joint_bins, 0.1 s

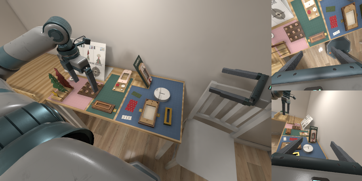R joints 40 40 -26 108 -79 59 -49, 633 -111 316, 26 93 -25, 96 -21 19, 128. L joints -14 80 34 139 99 -111 46, 326 454 265, 0 1 -100, 0 -100 -1, 128. Torso joints 750. Base. Camera 124 32 669, 56 34 -76, 51 -86 -1

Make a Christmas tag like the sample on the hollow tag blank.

128 128 128 128 129 128 127 255 128 129 127 128 128 129 129 255 128 121 145 131
